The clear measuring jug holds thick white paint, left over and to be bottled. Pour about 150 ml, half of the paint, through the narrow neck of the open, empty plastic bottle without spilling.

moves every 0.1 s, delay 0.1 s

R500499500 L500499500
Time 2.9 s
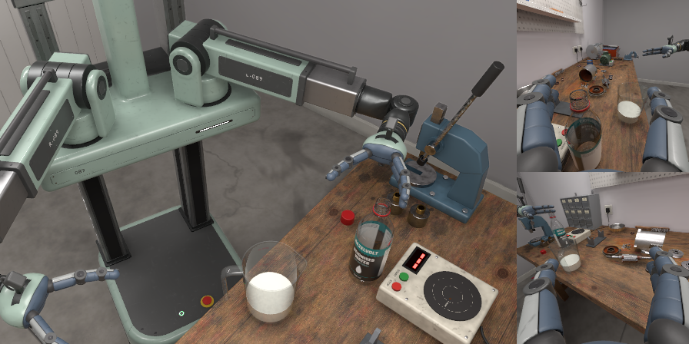C545 R437680350597519487486505401126t500425646i512574647m488574647e381666382 L558673415454507411411504546126t500575645i512426647m488426647e563667480

R505496498499501500500 L501498503
R514492496499503501500 L503496508
R526486493498506502500 L506494517500499500500
R537480491497508502500 L508492525
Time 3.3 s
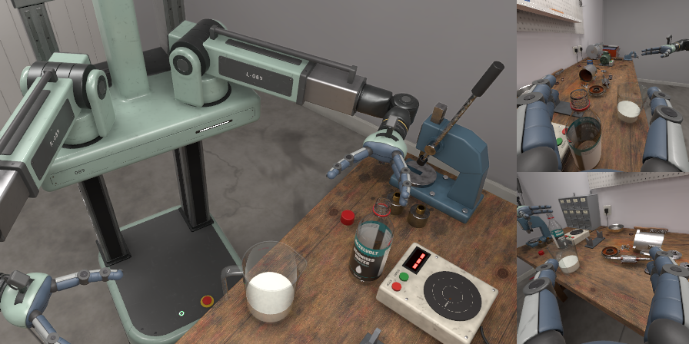C545 R440678349597520485484504401126t500425646i512574647m488574647e382666382 L558672417454507411411504546126t500575645i512426647m488426647e563667481

R547476489495510501500 L510490534500497499500
R554473488494512499500 L511489541500496499500
R558473490494514497500 L512490546499495499500
R560473492494515496500 L512492548499494499500
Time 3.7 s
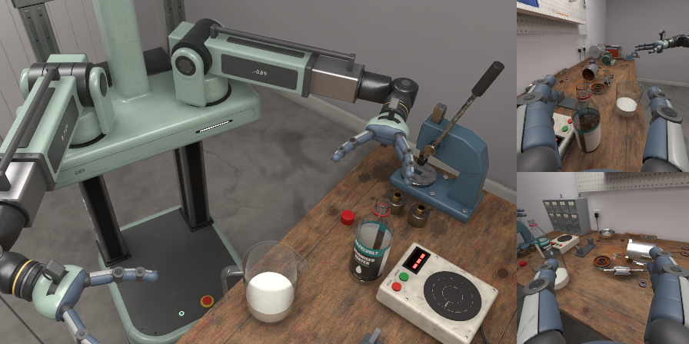C545 R456671344594520473472499404126t500425646i512574647m488574647e395660385 L562669428458507410410504543126t500575645i512426647m488426647e564664490

R562475494494517495500 L512493548499494499500
R564476496494518493500 L511494548499493498500
R563480501495519492500 L510495544500494498500
R561484505496521492500 L508496538500494499500
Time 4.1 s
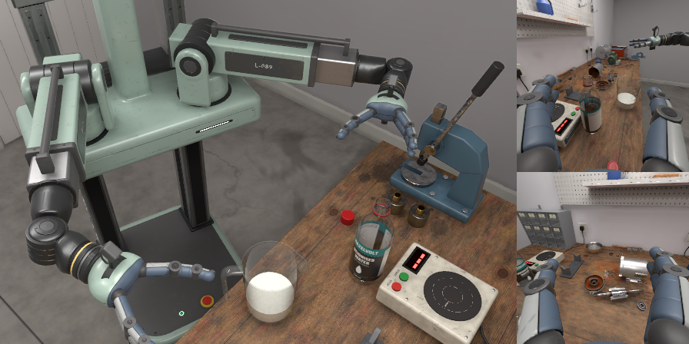C545 R477662341588512454454494411126t500425646i512574647m488574647e414656392 L567667445465507407407506535126t500575645i512426647m488426647e564663505

R556489510496522492500 L506496530500496499500
R550494515496523493500 L504497521499497499500
R540498520496523494500 L503498513
R532500525497523496500 L501499506500499500500
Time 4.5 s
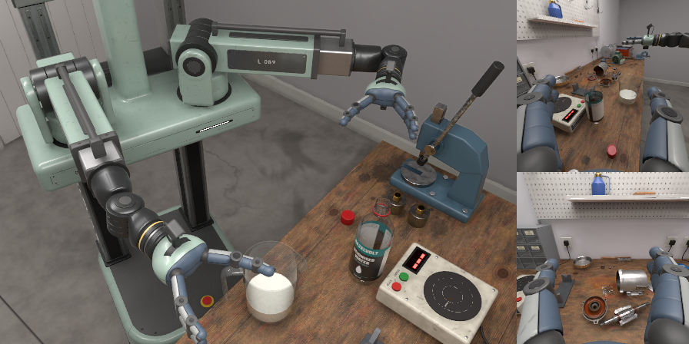C545 R496658344574502433433495426126t500425646i512574647m488574647e436657404 L569666455470507405405508530126t500575645i512426647m488426647e562662515

R523502530497523497500
R516502535497524498500
R509505542497524498500
R504510549497523498500
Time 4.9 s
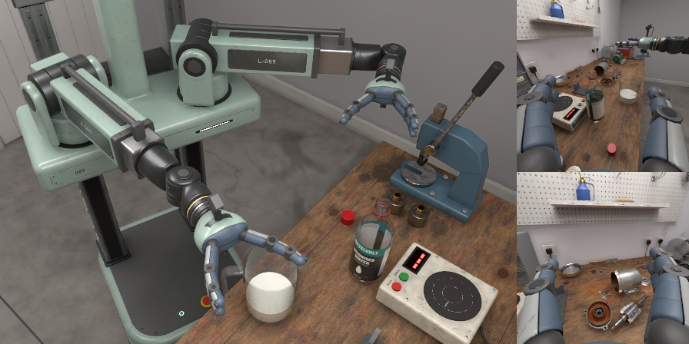C545 R504659354553496415415495447126t500425646i512574647m488574647e452660421 L569666456471507405405508530126t500575645i512426647m488426647e562662516

R501517555499521499500
R499524557501519499500
R499532556503516500500
R499538553505512500500
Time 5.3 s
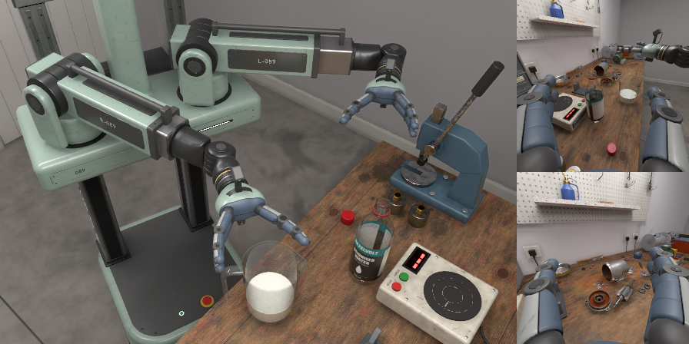C545 R504665373531495405405496469126t500425646i512574647m488574647e463665441 L569666456471507405405508530126t500575645i512426647m488426647e562662516

R501544549506508501500
R502548545508505501500
R503551541509502501500
R503553537510501501500
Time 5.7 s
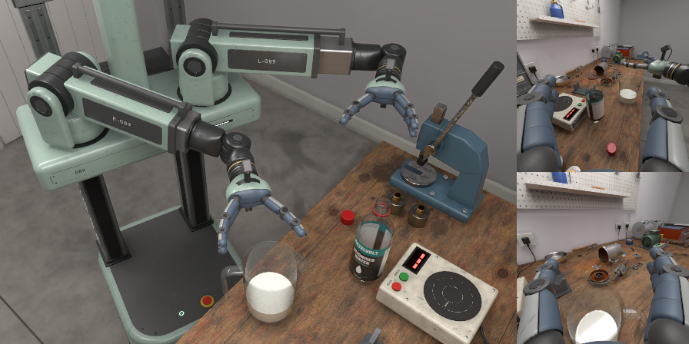C545 R505680390522502402402498478126t500425646i512574647m488574647e468674456 L569666456471507405405508530126t500575645i512426647m488426647e562662516

R503555534510499502500
R504556532511498502500
R503553529511498502500
R502547525510498501500
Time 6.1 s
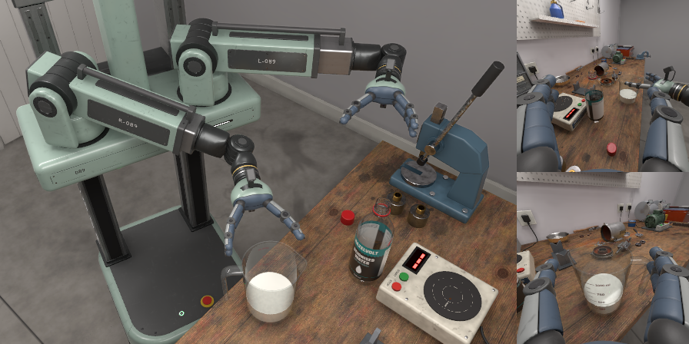C545 R507700402523513404403498477126t500425646i512574647m488574647e469683465 L569666456471507405405508530126t500575645i512426647m488426647e562662516

R501538520508498501500
R500528514507498501500
R500517508
hold
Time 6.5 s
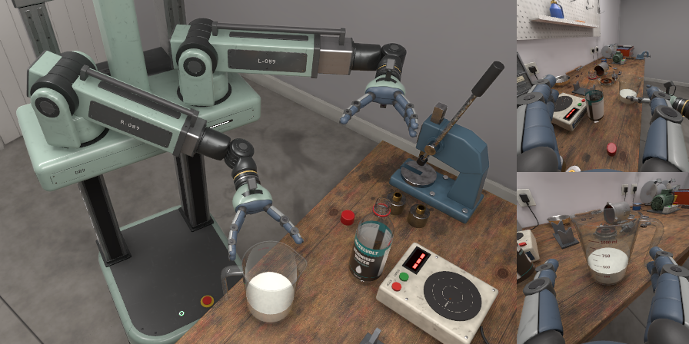C545 R507713409525522406403500475126t500425646i512574647m488574647e469690470 L569666456471507405405508530126t500575645i512426647m488426647e562662516

R500503501
hold
hold
R499499499
hold
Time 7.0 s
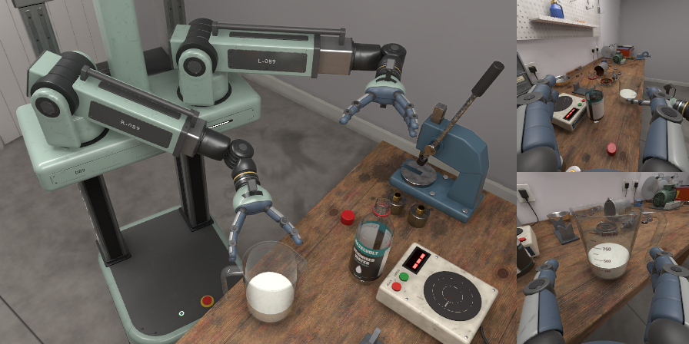C545 R507714409525524406403500474126t500425646i512574647m488574647e469691471 L569666456471507405405508530126t500575645i512426647m488426647e562662516

hold
R499498498 L499499499
L499498499
hold
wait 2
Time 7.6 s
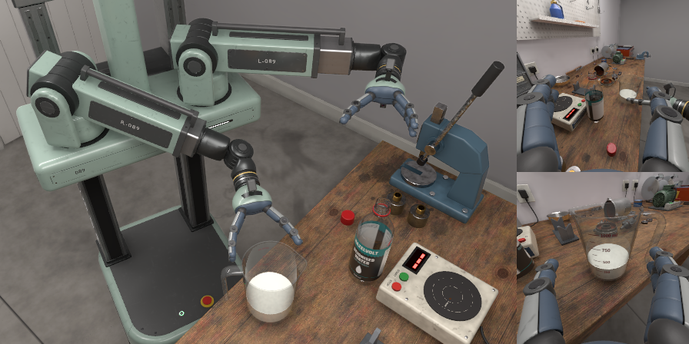C545 R507714409525524406403500474126t500425646i512574647m488574647e469691470 L569666456471507405405508530126t500575645i512426647m488426647e562661516

R500502494
R501504487499501499500
R503507479498502499500
R504508473497502499500
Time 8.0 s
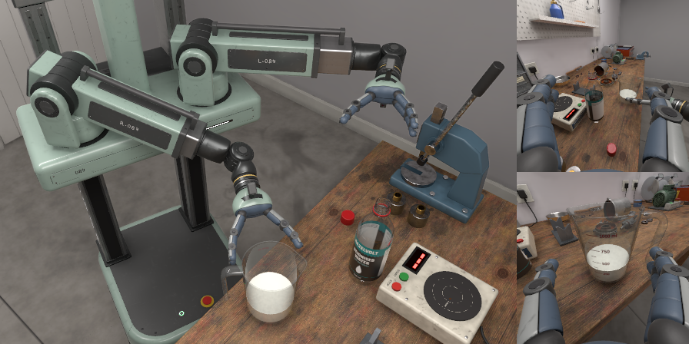C545 R507715407524523406403500475126t500425646i512574647m488574647e469691469 L569666456471507405405508530126t500575645i512426647m488426647e562661516

R505509467497502499500
R505508465497501499500
R504507467497501499500
R503505471
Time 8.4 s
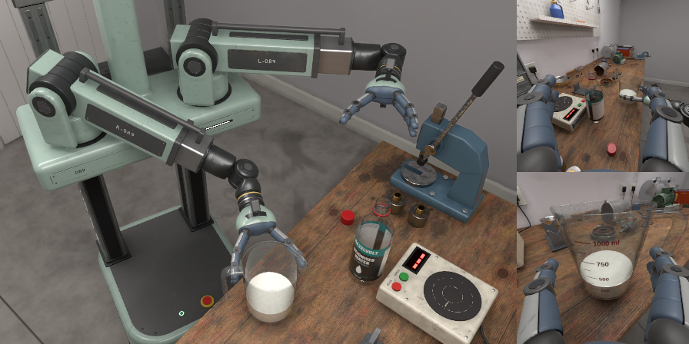C545 R509718396523519405403500477126t500425646i512574647m488574647e473696462 L569666456471507405405508530126t500575645i512426647m488426647e562661516

R502503479
R501502485
R500500492
hold
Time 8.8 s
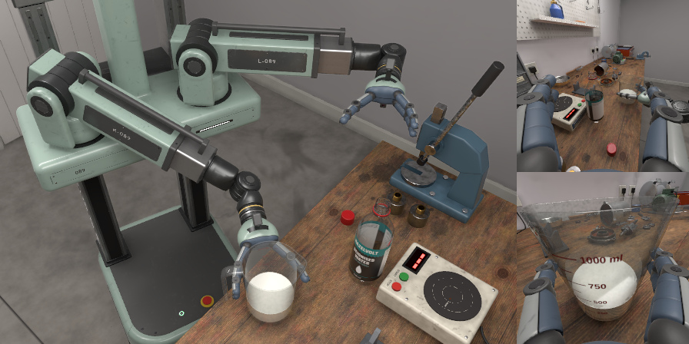C545 R510719389522518404403500477126t500425646i512574647m488574647e474698455 L569666456471507405405508530126t500575645i512426647m488426647e562661516

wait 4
R500500500
hold
hold
Rt500505500i500495500m500495500
hold
hold
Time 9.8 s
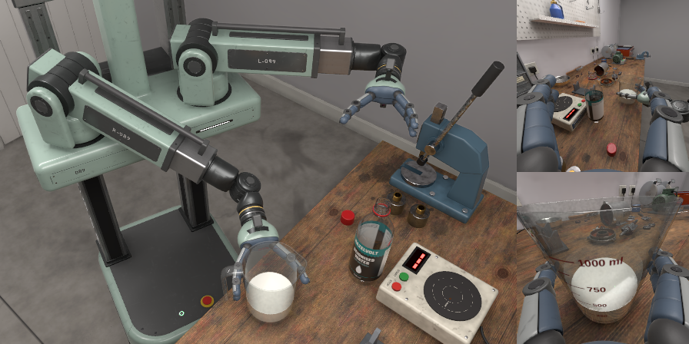C545 R510719388522518404403500477126t500428646i512571647m488571647e474698455 L569666456471507405405508530126t500575645i512426647m488426647e562661516

Rt500504500i500496500m500496500
Ri500496500m500496500
Rt500503500i500496500m500496500
Rt500501500i500496500m500496500
Rt500498500i500496500m500496500
Ri500496500m500496500
Ri500496500m500496500
Ri500501500m500496500
Rm500496500
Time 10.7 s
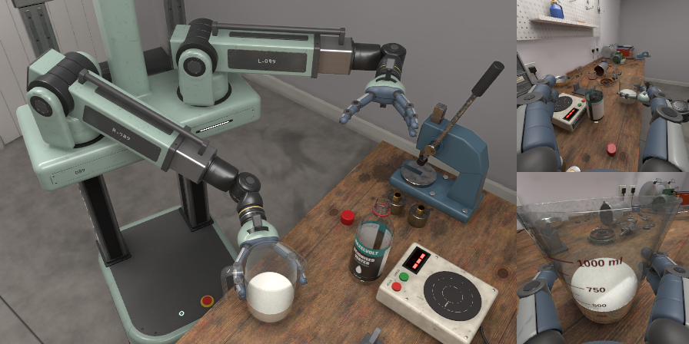C545 R510719388522518404403500477114t500430646i512562647m488559647e474698455 L569666456471507405405508530126t500575645i512426647m488426647e562661516

Rt500509502i500496501
Rt500524503i500483502m500486502
Rt500537502i500473501m500475501
Rt500539500i500470500m500470500
R499496500t500539500i500469500m500468500 L499499499
R499489500
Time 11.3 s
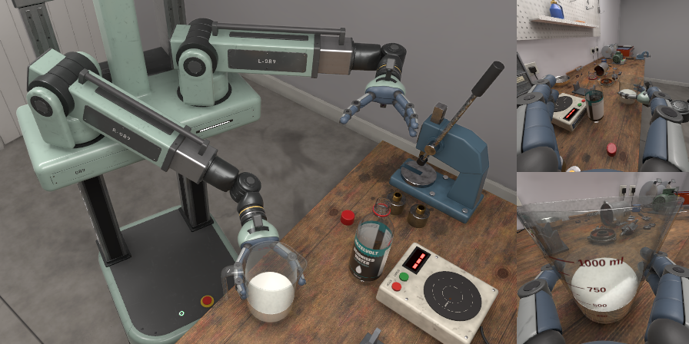C545 R510719388522518404403500477107t500435646i512560647m488559647e475698455 L569666456471507405405507530126t500575645i512426647m488426647e562661516

R501478500499499501500
R503468501499498503500
R507459503499497506500
R512454505498495510500
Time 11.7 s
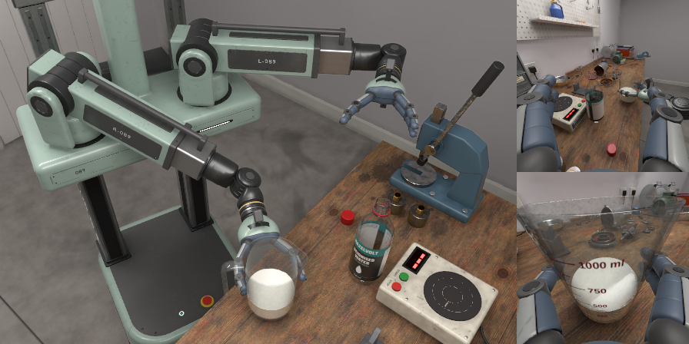C545 R510714388523518404403499476107t500435646i512560647m488559647e474694455 L569666456471507405405507530126t500575645i512426647m488426647e562661516

R517452506497493514500
R520454506497492517500
R521458506497492518500
R522461507496491519500
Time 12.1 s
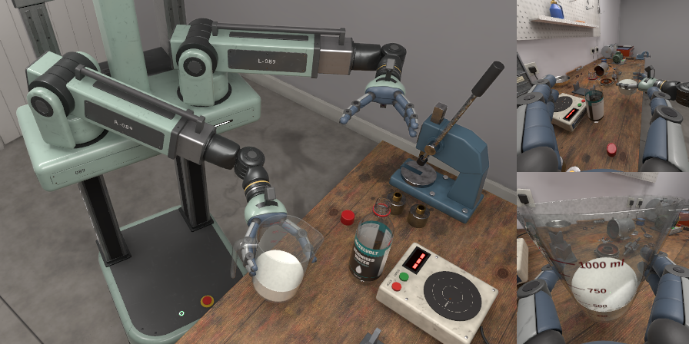C545 R516699390527520406406484470107t500435646i512560647m488559647e476681456 L569666456471507405405507530126t500575645i512426647m488426647e562661516

R523464508495491519500
R523466508495491519500
R524468508494492518500
R523469507494492518500
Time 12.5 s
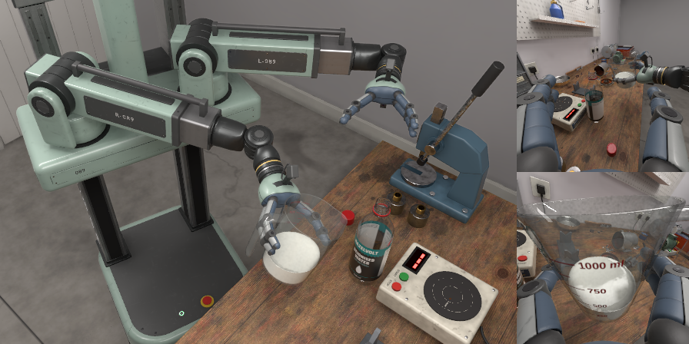C545 R524687393531523408416462462107t500435646i512560647m488558647e481670456 L569666456471507405405507530126t500575645i512426647m488426647e562661516

R523471507494492518500
R522473507494493518500
R520477507494493516500
R517480506495494513500
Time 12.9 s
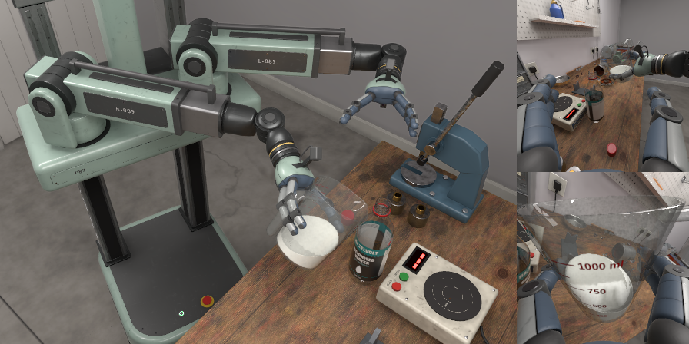C545 R532677395535524409430442458107t500435646i512559647m488558647e487662457 L569666456471507405405507530126t500575645i512426647m488426647e562661516

R513484504496495511500
R510487503497497508500
R506491502497498506500
hold
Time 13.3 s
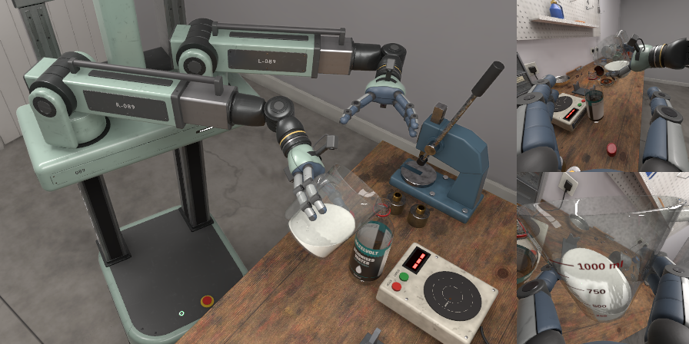C545 R538672397537525410442431457107t500434646i512559647m488558647e491657458 L569666456471507405405507530126t500575645i512426647m488426647e562661516

R500497500499499501500
hold
hold
hold
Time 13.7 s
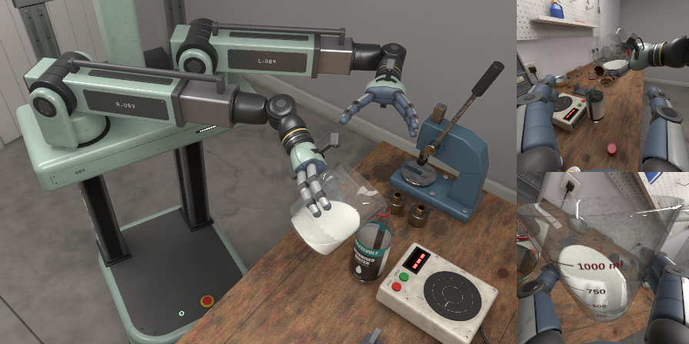C545 R539671397537524410444429458107t500434646i512559647m488558647e492657458 L569666456471507405405507530126t500575645i512426647m488426647e562661516

R499498500
hold
hold
hold
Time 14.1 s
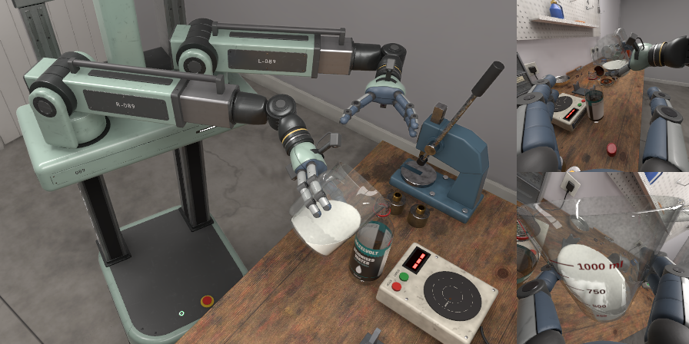C545 R539671397537524410444429458107t500434646i512559647m488558647e492657458 L569666456471507405405507530126t500575645i512426647m488426647e562661516

hold
hold
hold
R500496500499500504500
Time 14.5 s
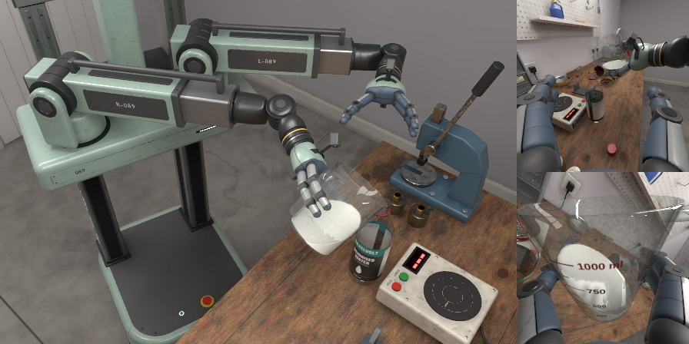C545 R539671397537524410444429458107t500434646i512559647m488558647e492657458 L569666456471507405405507530126t500575645i512426647m488426647e562661516

R502494500497501508500
R504491501495501513500
R505489502494501517500
R505488502493501518500
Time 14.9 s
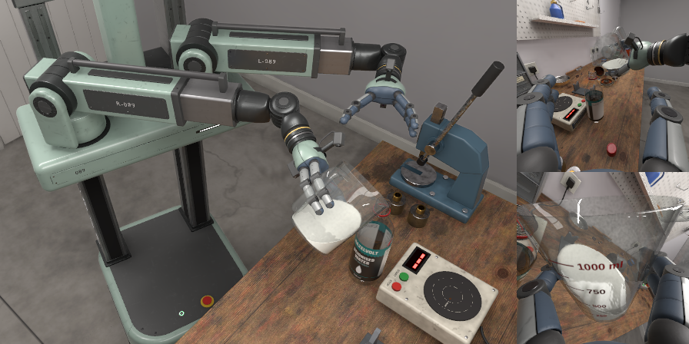C545 R539670397535525409449424460107t500434646i512559647m488558647e494656459 L569666456471507405405507530126t500575645i512426647m488426647e562661516

R505487502493501518500
R505488502494501515500
R504489502495501513500
R502491501496500509500
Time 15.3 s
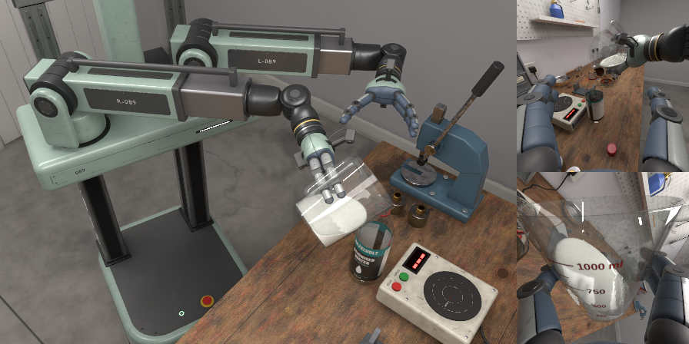C545 R541666398528524407466412466107t500434646i512559647m488558647e500653460 L569666456471507405405507530126t500575645i512426647m488426647e562661516

R501492500497500507500
R500494500498500504500
hold
R499497500499500501500
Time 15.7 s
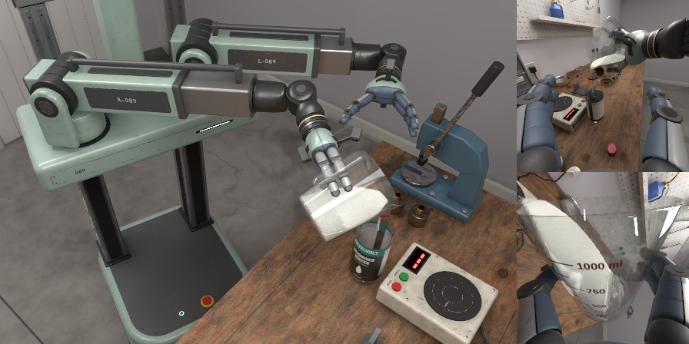C545 R542664398526524406475408470107t500434646i512559647m488558647e502651461 L569666456471507405405507530126t500575645i512426647m488426647e562661516

R499497500499500501500
hold
R500498500499500501500
hold
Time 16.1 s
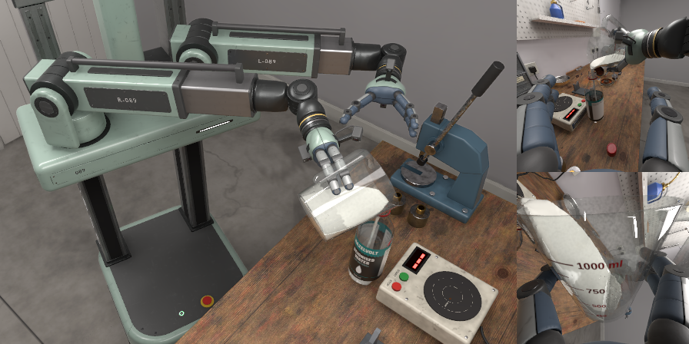C545 R542663398526523406476407471107t500434646i512559647m488558647e502651461 L569666456471507405405507530126t500575645i512426647m488426647e562661516

R500497500500500501500
R499497500500500501500
R499497500500500502500t500540500m500471499
R499497500
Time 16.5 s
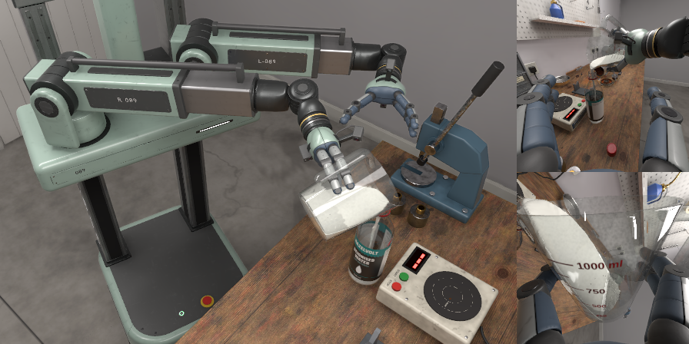C545 R543663398525523406477407471107t500434646i512559647m488558647e503651461 L569666456471507405405507530126t500575645i512426647m488426647e562661516

R500497500499500501500
R500497500499500501500
hold
hold
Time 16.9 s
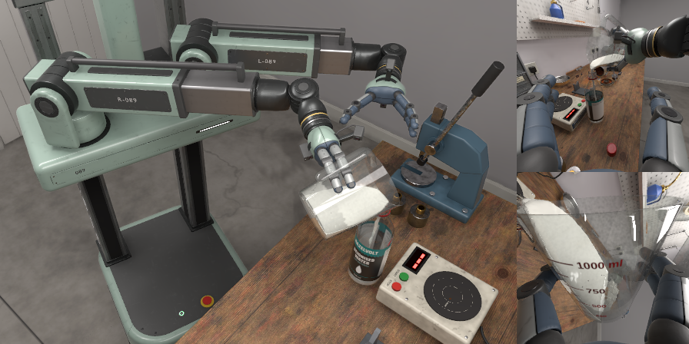C545 R543663399525523406478406472107t500434646i512559647m488557647e503651461 L569666456471507405405507530126t500575645i512426647m488426647e562661516

R499497500500500501500
hold
R499497500499500502500
hold
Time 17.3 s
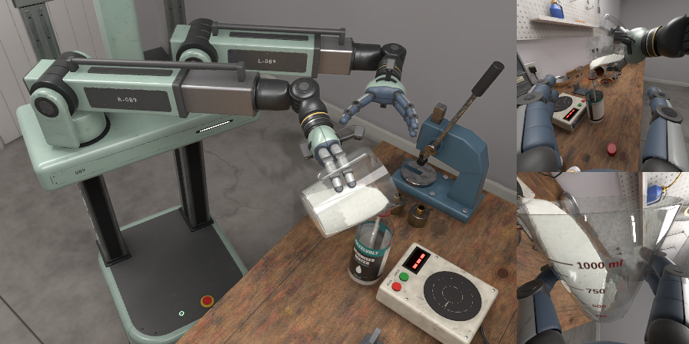C545 R543662399525523406480406472107t500434646i512559647m488558647e503651461 L569666456471507405405507530126t500575645i512426647m488426647e562661516

R500498500
R500498500
R500497500500500501500
hold
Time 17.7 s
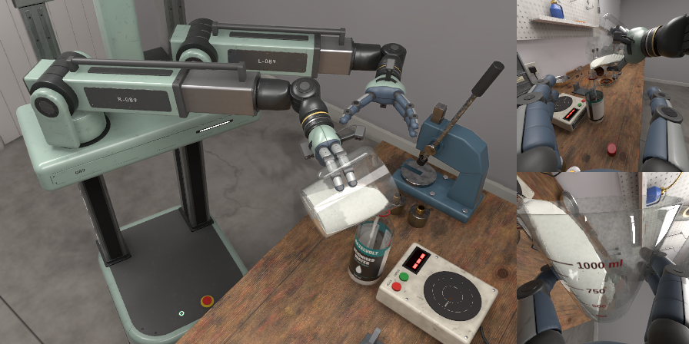C545 R543662399524522406481406473107t500434646i512559647m488558647e504651461 L569666456471507405405507530126t500575645i512426647m488426647e562661516

R499497500499500501500
R499497500499500501500
hold
R500498500500500502500
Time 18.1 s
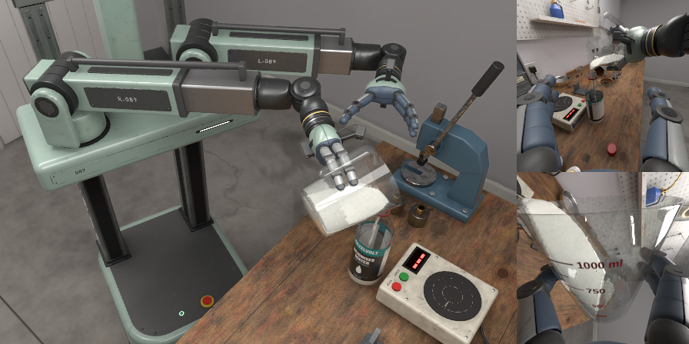C545 R543662399524522405482405474107t500434646i512559647m488558647e504650461 L569666456471507405405507530126t500575645i512426647m488426647e562661516

hold
R500498500
R499497500499500501500
hold
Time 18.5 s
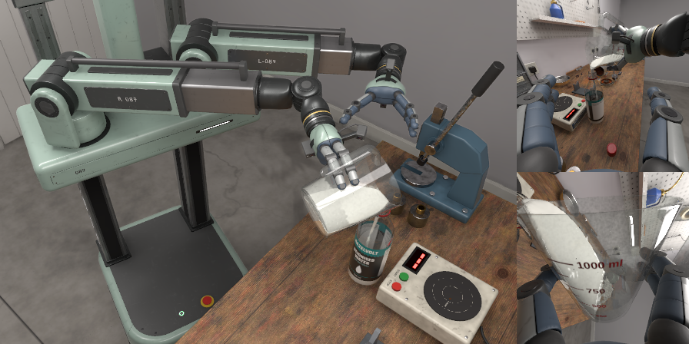C545 R544662399524522405484405474107t500434646i512559647m488558647e505650461 L569666456471507405405507530126t500575645i512426647m488426647e562661516

R499497500499500501500
hold
R500498500500500501500
R500497500500500501500
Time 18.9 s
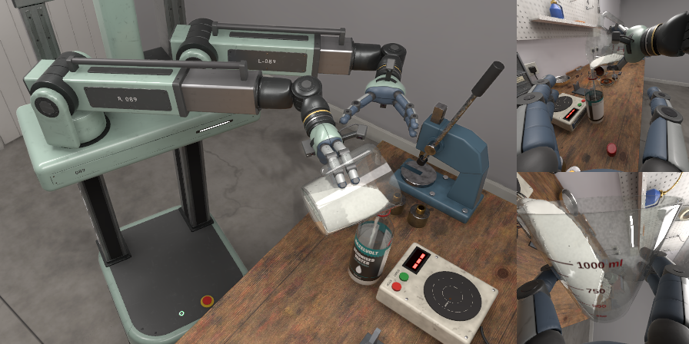C545 R544661399523522405485405475107t500434646i512559647m488558647e505650462 L569666456471507405405507530126t500575645i512426647m488426647e562661516

R500497500499500501500
R500497500499500501500
hold
R499498500500500501500
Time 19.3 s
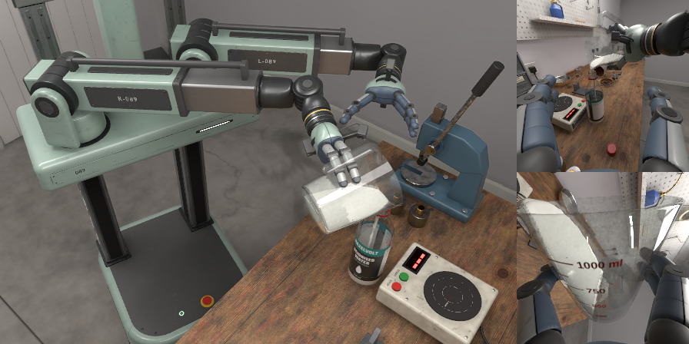C545 R544661399523521405486404475107t500434646i512559647m488558647e505650462 L569666456471507405405507530126t500575645i512426647m488426647e562661516

R499498500500500501500
hold
R500498500499500501500
hold
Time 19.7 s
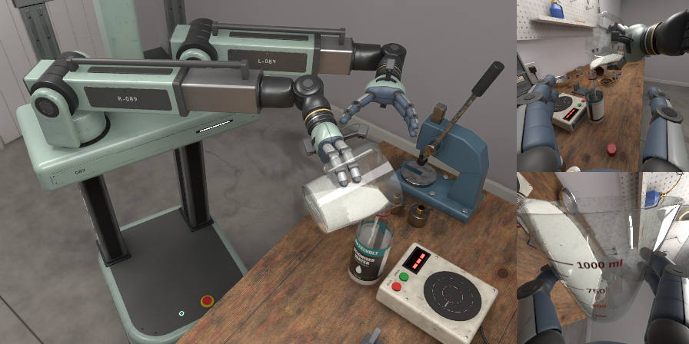C545 R544661399523521405487404475107t500434646i512559647m488558647e505650462 L569666456471507405405507530126t500575645i512426647m488426647e562661516

R500499500500500500500
R499501499502500497500
R497504498503500493500
R495508497506500488500
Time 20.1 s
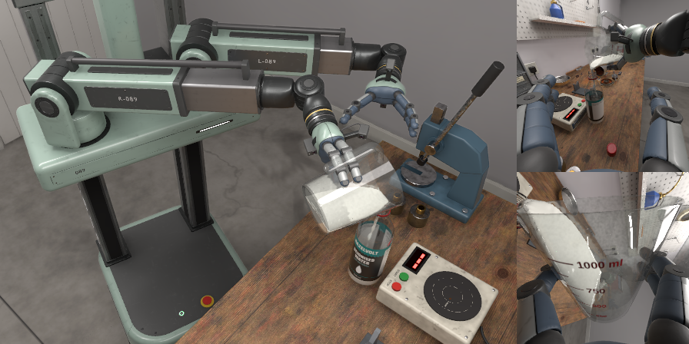C545 R544661399523521405487404475107t500434646i512559647m488558647e506650462 L569666456471507405405507530126t500575645i512426647m488426647e562661516

R493512497508500483500t500542499i500468499m500469499
R492514497509500480500
R492515497509500479500
R492514497509500480500
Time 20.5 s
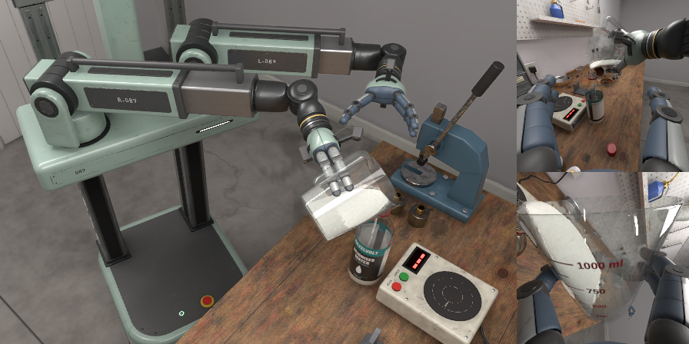C545 R543665399527524407470410468107t500434645i512559647m488558647e502652461 L569666456471507405405507530126t500575645i512426647m488426647e562661516

R493513497509500481500
R494510497507500484500
R496508498506500488500
hold
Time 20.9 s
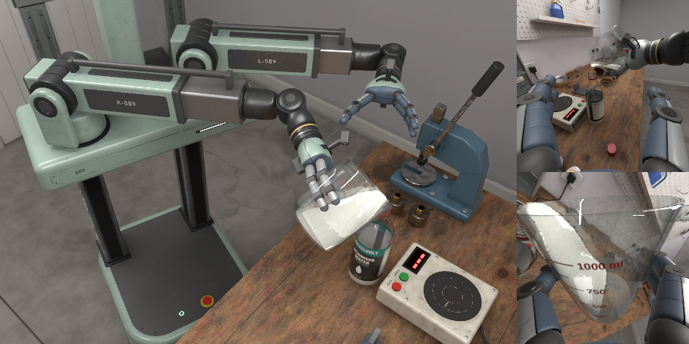C545 R541670398533526409450423460107t500434645i512559647m488558647e496655459 L569666456471507405405507530126t500575645i512426647m488426647e562661516

hold
R499499499500500499500
hold
hold
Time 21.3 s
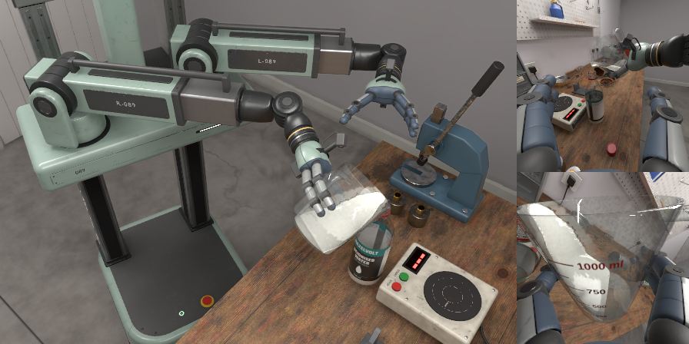C545 R540671397534527410446427458107t500434645i512559647m488558647e495656458 L569666456471507405405507530126t500575645i512426647m488426647e562661516

hold
hold
hold
hold
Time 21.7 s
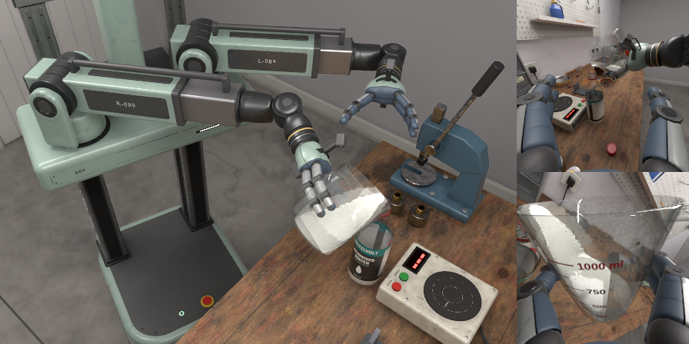C545 R540671397534526410446427458107t500434645i512559647m488558647e495656458 L569666456471507405405507530126t500575645i512426647m488426647e562661516

hold
hold
hold
hold
